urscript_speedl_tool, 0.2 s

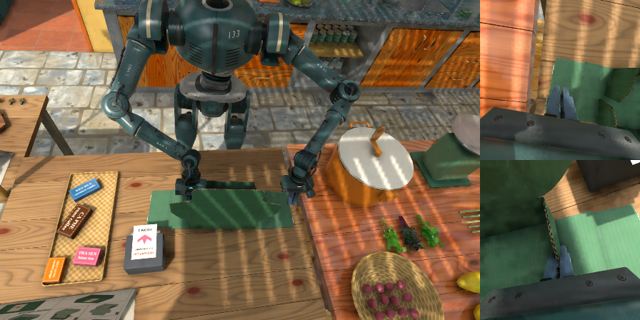R -70 1001 462, 2 86 -50, -100 0 -4, 3. L 312 943 485, 0 96 -26, -100 -1 -4, 5. Base. Camera 1023, 10 81 57, 99 -12 0

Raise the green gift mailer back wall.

speedl(in_tool([0.008, 0.070, 0.004, 0.00, 0.00, 0.00]), a=5) # right
rq_move(255) # right
speedl(in_tool([-0.007, -0.054, 0.021, 0.02, -0.05, -0.03]), a=5) # left
rq_move(238) # left
set_base([0.000, 0.000, 0.00])
